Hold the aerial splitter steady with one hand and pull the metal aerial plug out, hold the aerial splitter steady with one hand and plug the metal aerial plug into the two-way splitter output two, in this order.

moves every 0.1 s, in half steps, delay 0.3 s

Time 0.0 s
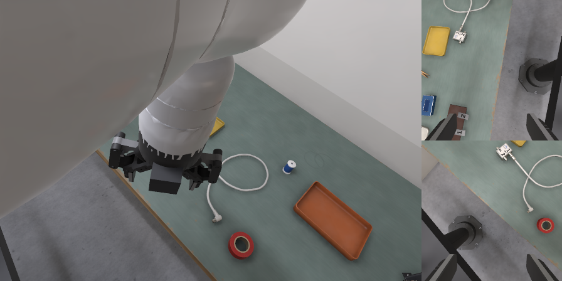C548 R500590307495599515600505499086e476502221 L430593388530595488447507416086e356500339

hold
R502506508503498501500 L509506500499502498500
R508516521506494499500 L522516501496502497500
R513530538511490499500 L538528502494504496500
R517540550514486502500 L555536503492508493500
R520550561519484502500 L568546503489510490500
R524558575523480502460 L580556506488510488483
R527560580525478501460 L587560506488510488500
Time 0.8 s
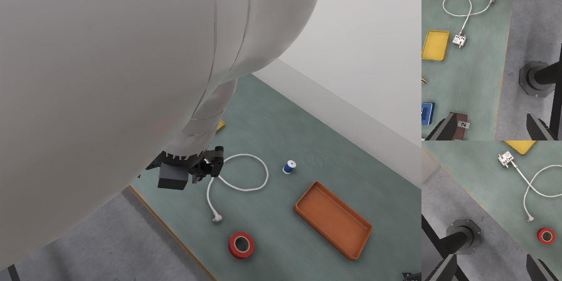C548 R502595313494598521600505505085e478503223 L436598389532593484444505417086e357501346

R529564581525478501460 L588560505488510488500
R528562582528478502460 L588560505488512488500
R529562581528478502470 L588562505487512486500
R529562579527478501500 L588560505487510486500
R527562580527478501500 L587558506487510486500
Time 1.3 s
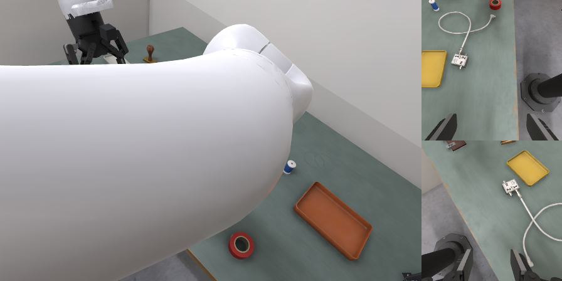C548 R508612334486591538596504526045e490509234 L459614390539587470436501423085e366510373

R528562582528478502500 L588560505487510486500
R529562581526480503500 L587562506488510488500
R527562580526480503500 L584558505488510488500
R526560578525480501500 L582558506488510488500
R525552568523482502500 L573552505489510490500
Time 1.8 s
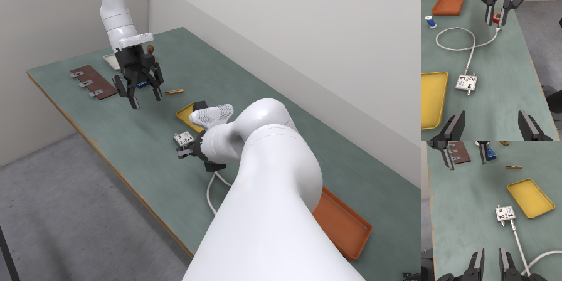C548 R516631359473578556588496548020e519529249 L486632392544576453427500431069e386536402

R519542555521484501500 L559542503491508491500
R517532541516488501500 L544528504494504492500
R509522529510492502500 L529522502496502495500
R506510517 L516512501496500497500
R501504506 L506504499
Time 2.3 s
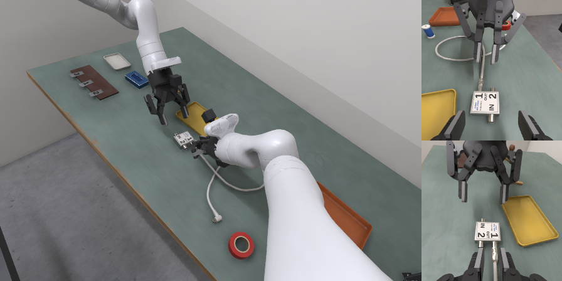C548 R522643375463568564579488560020e535551256 L503644393546568442422500438069e399557411

R498502501502500499500
hold
L498500501
R498504501 L502506499
R494514501 L504514494
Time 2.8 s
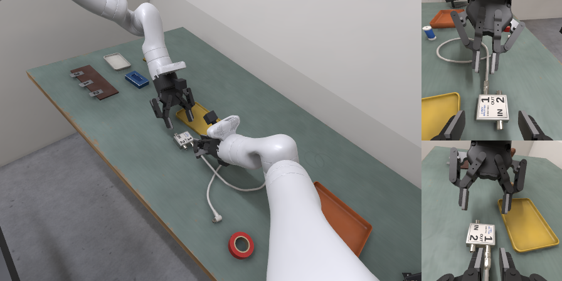C548 R523646378461565565578486561020e538558258 L507647393547566441421500438069e403563413

R492526502500502500500 L507526488500502500500
R493534503 L510534484
R497532504 L511534486
R499530503 L509528487
R499522503 L506520490
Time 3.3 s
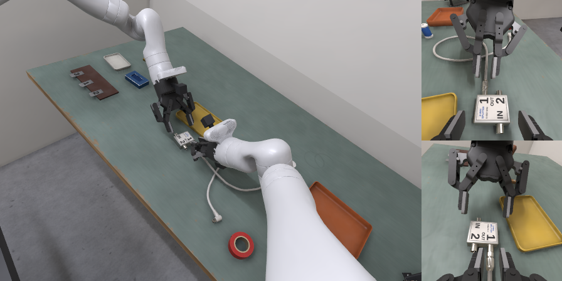C548 R521650378461565565578486561020e539559258 L508651392546565440421500439069e404565413

R501512502 L503514492
R501504502
hold
R500502500 L500500500
hold
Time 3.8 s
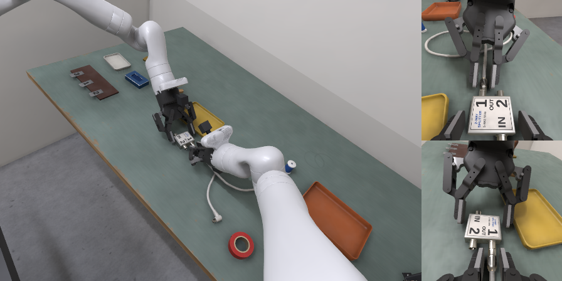C548 R521656379461565565578486560020e541564260 L510657389546566440421500439069e406569413

R500500500500500500480 L500500500500500500460
L500500500500500500460
L500500500500500500460
hold
L500500500500500500460
L500500500500500500460
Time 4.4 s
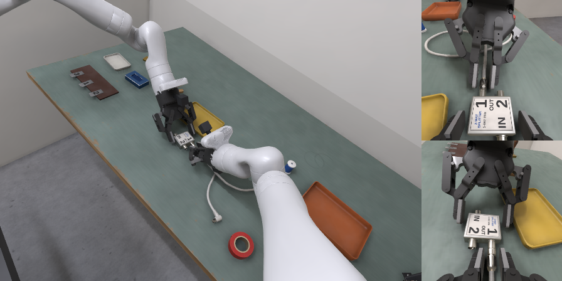C548 R521656379461565565578486560020e541564260 L510657389546566440421500439069e406569413

L500500500500500500490
L500500500500500500490
L500500500500500500490
R502500499
R503500496
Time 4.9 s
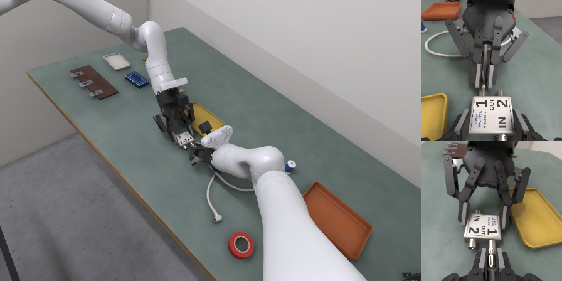C548 R521656379461565565578486561011e541564260 L510657389546565440421500438054e406569413

R507500492 L499500503
R511500486 L497500504
R517500483 L495500509
R519502480
R524502480 L492502517
R526502479 L492502521
R526502481 L490502525
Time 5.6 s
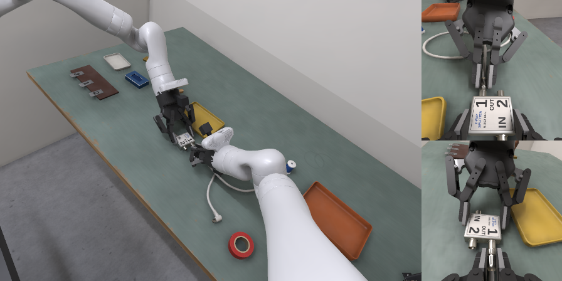C548 R522656378461565565578486561011e542564258 L510656387546565439421500439054e407569413

R526502481
L492500517
L502500495500502500500
hold
hold
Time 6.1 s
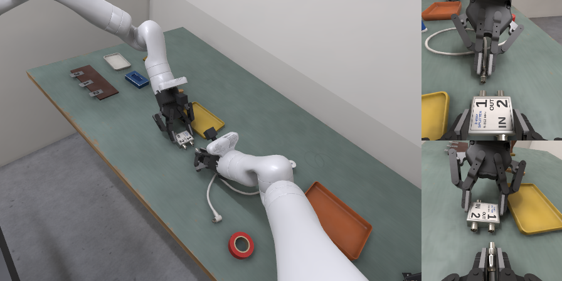C548 R526656374462565566579486560011e544564255 L509657391547566441421500438054e405569413

hold
hold
R490502498
R482502495
R473500495
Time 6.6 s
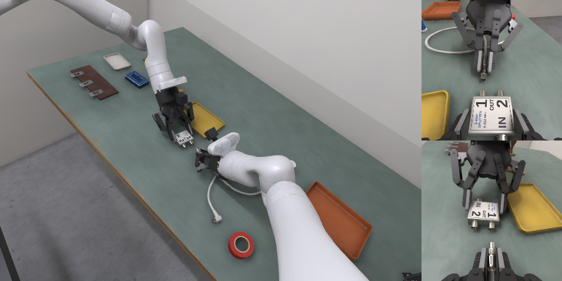C548 R526656374461565565578486560011e543564255 L509657390546566440421500439054e406569413

R471498496
R471498498
R476498500
R486500502
R493502503
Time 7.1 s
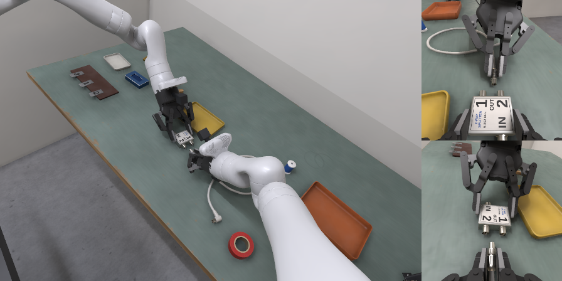C548 R520656373461565565578486560011e543562255 L509657390546566440421500439054e406569413

hold
hold
hold
hold
hold
R499500503
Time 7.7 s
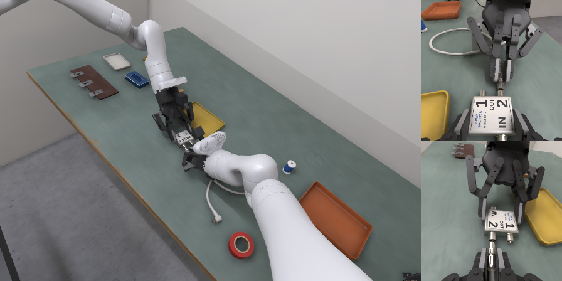C548 R517656373461565565578486560011e542561256 L509657390546566440421500439054e406569413

R498498505
hold
R497500504
R496500506
R493500508
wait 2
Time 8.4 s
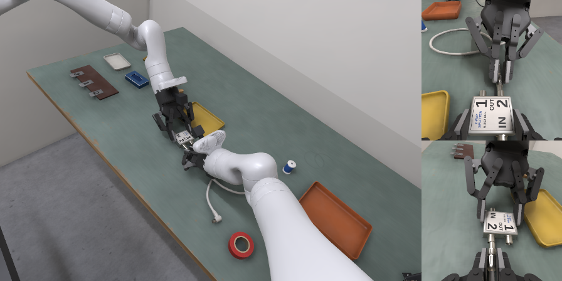C548 R516656374462565565578486560011e541561257 L509657390546566440421500439054e406569413

hold
R493498508 L504500494
R490498511 L505500491
R487498515 L507500486
R485498516 L510500480
R483498517 L515500475
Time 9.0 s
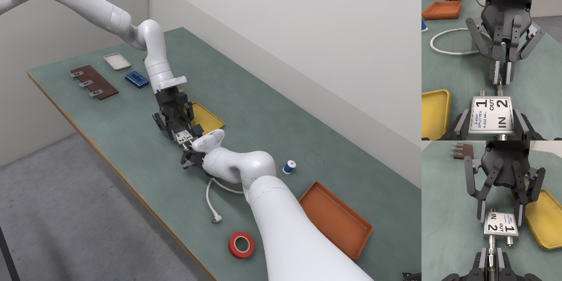C548 R516656375462565565578486560011e541561257 L509657390546566441421500439054e406569413

R481498516 L515500471
R479500516 L514502469
R477498517 L515502466
hold
hold
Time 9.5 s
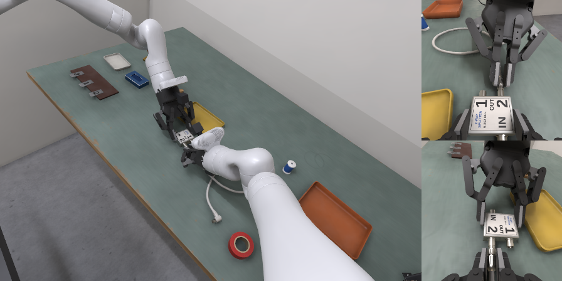C548 R516656376462566565579486560011e540561258 L509657391546567442421500438054e406568413

R481498511 L508502474
R485498505 L502502481
R489498501e502502499 L499502487
R496498497e503500496 L496500497
R502498495e506502493 L497500499
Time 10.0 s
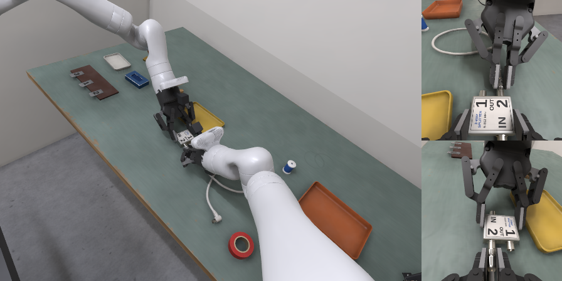C548 R515656376462566565579486560011e539561259 L510657390546567442421501438054e407568413

R507498492e506502490
R507500492e507502492
Re504500494
hold
hold
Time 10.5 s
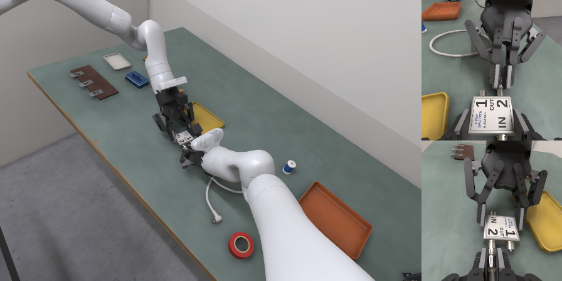C548 R515656375461565565578486561011e540561258 L509656389546565440421500439054e406569413

R503500501
R500500504500500500510 L497502508500500500516
R500500504
hold
L500500500
hold
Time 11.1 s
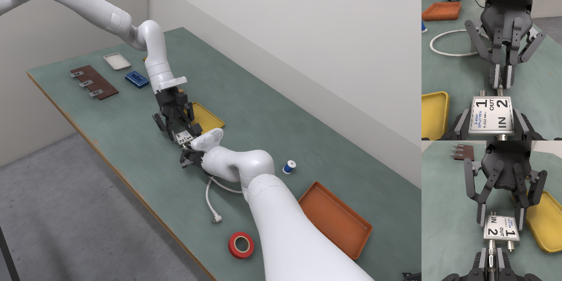C548 R515656376461565565578486561011e540561258 L509657390546565440421500439054e406569413

hold
hold
hold
R498500501 L500498500
R497492499 L500492500
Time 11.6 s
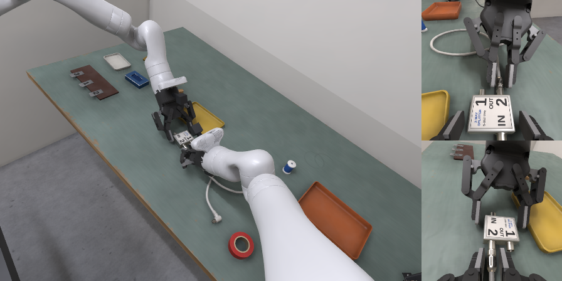C548 R515656376461565565578486561022e540561258 L509657390546565440421500439070e406569413

R497484499 L500482500
R498468496 L498468501
R500458491 L498456505
R508442485 L489444514
R518438478 L482438524
